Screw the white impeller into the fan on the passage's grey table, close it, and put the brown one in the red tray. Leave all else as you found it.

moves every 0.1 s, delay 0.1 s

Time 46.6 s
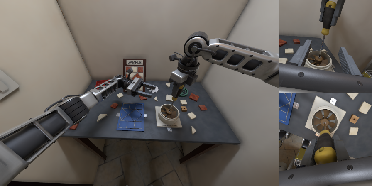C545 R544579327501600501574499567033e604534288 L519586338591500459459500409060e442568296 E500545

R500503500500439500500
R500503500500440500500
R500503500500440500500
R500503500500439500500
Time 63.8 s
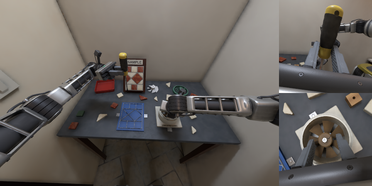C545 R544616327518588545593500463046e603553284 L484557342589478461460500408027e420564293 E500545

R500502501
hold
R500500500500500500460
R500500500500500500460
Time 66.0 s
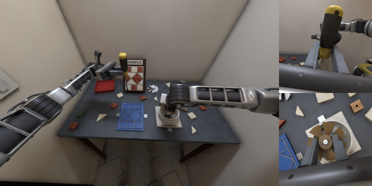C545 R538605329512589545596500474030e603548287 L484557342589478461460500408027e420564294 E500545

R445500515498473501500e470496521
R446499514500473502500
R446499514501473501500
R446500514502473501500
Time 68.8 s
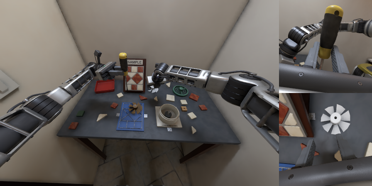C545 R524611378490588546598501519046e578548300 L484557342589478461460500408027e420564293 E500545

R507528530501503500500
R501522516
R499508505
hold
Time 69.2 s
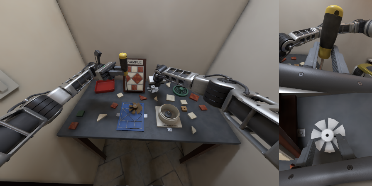C545 R527620388492588547599501515046e566552302 L484557342589478461460500408027e421564293 E500545

hold
R502507504500501499500
R504513507501502499500
R501515508
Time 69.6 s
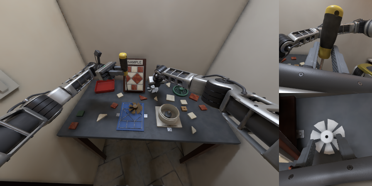C545 R528621390494588547599500514046e565553302 L484557342589478461460500408027e420564293 E500545

R500512507
R499507504
hold
hold
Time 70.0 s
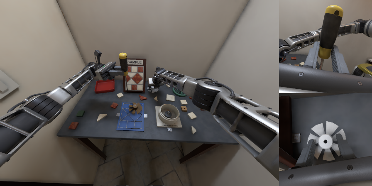C545 R528626392494587548599500513046e557555302 L484557342589478461460500408027e421564293 E500545

R500500500500500500460
R500500501500500500460
R500500500500500500465
R500500500
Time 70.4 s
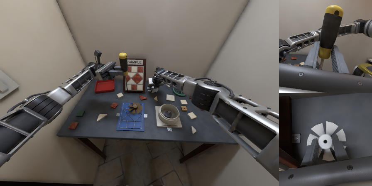C545 R528626392494587548599500513030e557556302 L484557342589478461460500408027e420564293 E500545

R500497500
R500482500
R501466500
R501458500
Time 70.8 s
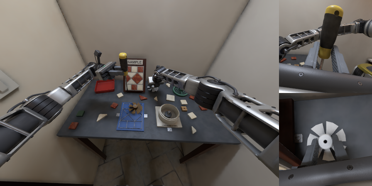C545 R528621392494587548599500513030e559554302 L484557342589478461460500408027e421564293 E500545

R500460500
R499475500
hold
R500500500
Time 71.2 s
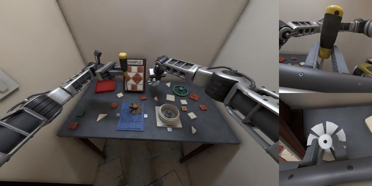C545 R528607392494587548599500513030e566547304 L484557342589478461460500408027e420564293 E500545

hold
R501500497
R505499483499504500500
R509499466499508500500
R512498455499510500500
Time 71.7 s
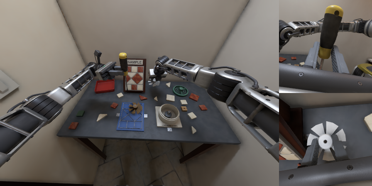C545 R529607389495588548599500511030e570546303 L484557342589478461460500408027e421564293 E500545

R513498448499511500500
R514498445499513500500
R514499443499513500500e533496485
R515499443499513500500e529496485
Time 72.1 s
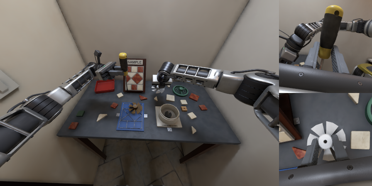C545 R534606368503588548600500495030e588545297 L484557342589478461460500408027e420564293 E500545

R515498443499513500500
R515499443500513500500
R514499443500513500500
R513502450500512500500
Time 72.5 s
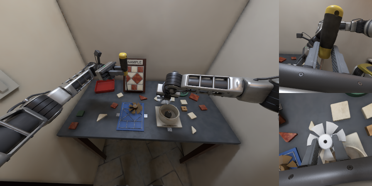C545 R540606344511588546597500476030e599545290 L484557342589478461460500408027e420564293 E500545

R510509463500509499500
R506513478500505499500
R502508490500502500500
hold
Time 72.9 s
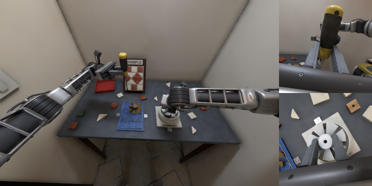C545 R544608328517588545593500464030e604548286 L484557342589478461460500408027e420564293 E500545

hold
hold
R500503500e499496502
R501506500e499499501
R501510501
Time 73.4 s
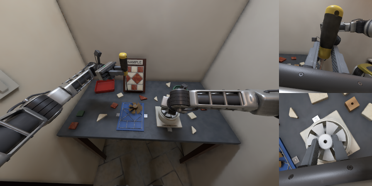C545 R544609327518588545593500463030e604548286 L484557342589478461460500408027e420564293 E500545

R500514500
R500516500
R500515500
R500509500
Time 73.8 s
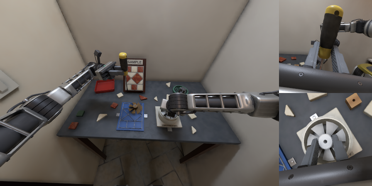C545 R545615327518588545593500463030e603550286 L484557342589478461460500408027e420564293 E500545

hold
hold
R500501500499500500514
hold
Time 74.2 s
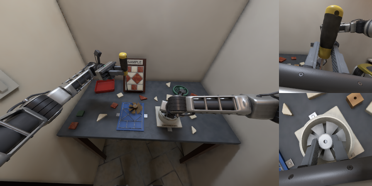C545 R545617327518588545593500463030e603551285 L484557342589478461460500408027e420564293 E500545

R500501500500500500500
hold
R497490495
R492472487500499500500
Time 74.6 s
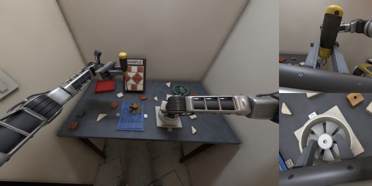C545 R545617327518588545593500463044e603551285 L484557342589478461460500408027e420564293 E500545

R482465487499494500475
R470473495497485500500
R458485504496477500500e482490517
R450492511497472501500e476491519
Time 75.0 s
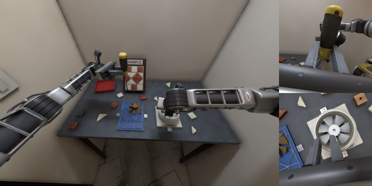C545 R535605324511589544597499478019e601548288 L484557342589478461460500408027e420564293 E500545

R446495514499469501500e474493518
R445496515500468501500e474496516
R446497516502468501500e474498514
R447499515503470502500e474497513
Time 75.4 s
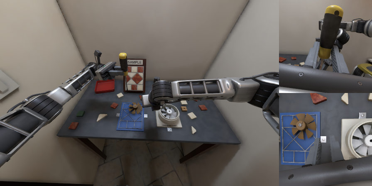C545 R512603330490590543597500522019e590545296 L484557342589478461460500408027e420564293 E500545

R457507516503477502500e475501510
R471521517502487501500e480511505
R485525514501494501500
R495514507
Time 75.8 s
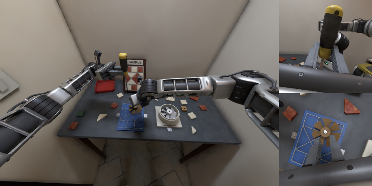C545 R496608336477588541587500549019e580546300 L484557342589478461460500408027e421564293 E500545

R500504502501500500500
hold
hold
R498508504
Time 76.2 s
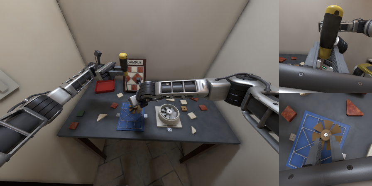C545 R496610337476588542587500550019e578548300 L484558342589478461460500408027e421564293 E500545

R496515507500501501500
R495517507
R496515507
R497513506
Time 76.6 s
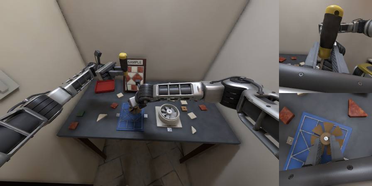C545 R494616340476587542587501549019e576551300 L484558342589478461460500408027e421564293 E500545

R498511505
R498507503
hold
hold
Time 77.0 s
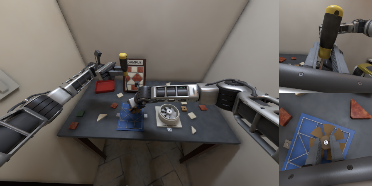C545 R493620342476587542587500549019e574553300 L484557342589478461460500408027e421564294 E500545

R500502500499500500481
hold
hold
hold
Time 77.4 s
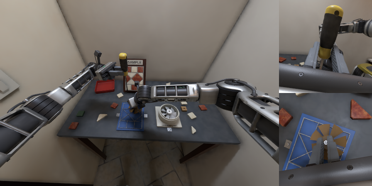C545 R493619342476588542587501549010e573553300 L484558342589478461460500408027e421564294 E500545

R501501499
R501496499
R501489500
R500480501
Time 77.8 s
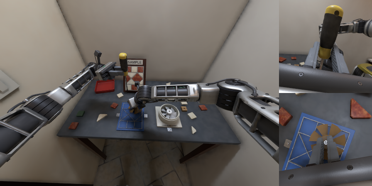C545 R493618342476588542587501549009e574553300 L484558342589478461460500408027e421564293 E500545

R500477500
R500484500
R500494500
hold
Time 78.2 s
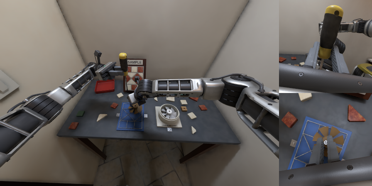C545 R493611342476588542587501549009e575549301 L484557342589478461460500408027e421564293 E500545

hold
R521498495499510499500e511496498
R541496489497520499500e526496493
R551495487497525499500e531497490
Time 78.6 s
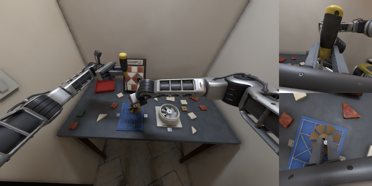C545 R499610340481588543591500540009e577548301 L484557342589478461460500408027e421564293 E500545

R551496486497525499500e529499488
R550496486498525499500e529497487
R550496486499525499500
R551495487501526499500
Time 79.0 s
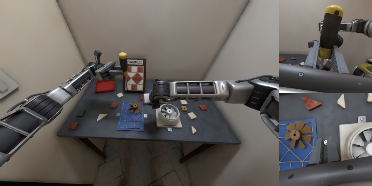C545 R520608334497590544600501505009e590547296 L484557342589478461460500408027e420564293 E500545

R550495487502525499500
R547496487503523499500
R541499489503520499500
R525507493502513499500
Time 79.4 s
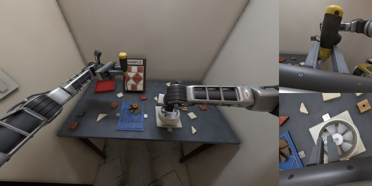C545 R541606329514588545596501470009e601547288 L484557342589478461460500408027e420564293 E500545

R509513497e502504497
R501510500e500502500
R500504500e501499500
R500501500
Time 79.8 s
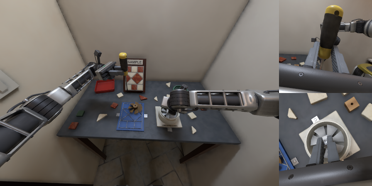C545 R545610328518588545593500463009e604548285 L484557342589478461460500408027e420564293 E500545

hold
hold
R499501500
hold
R499502501
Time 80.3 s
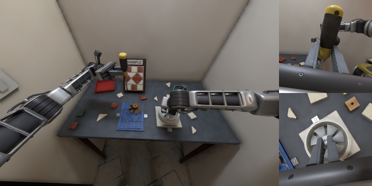C545 R545611328518588545593500463009e604548286 L484557342589478461460500408027e420564293 E500545

R499502501
R500504500
R500505500
R500506500
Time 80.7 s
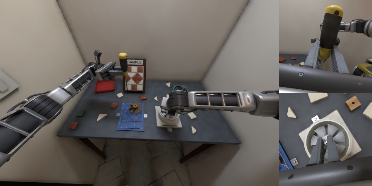C545 R545612328518588545593500463009e603549286 L484557342589478461460500408027e420564293 E500545

R500505500
hold
R500502500
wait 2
R500502500499500501513
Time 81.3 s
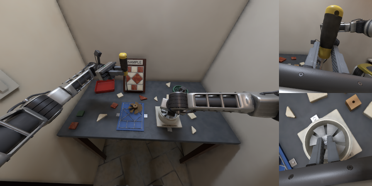C545 R545613328518587545593500463009e603550286 L484557342589478461460500408027e420564294 E500545

hold
R500502500500500500500
hold
R498491496499497499534
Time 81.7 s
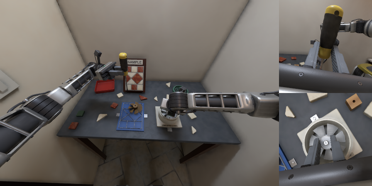C545 R545614328517588545593500463022e603550285 L484557342589478461460500408027e420564293 E500545

R496476491497494498500
R496468491493487496500
R498471495489479493500
R501475500486472492500
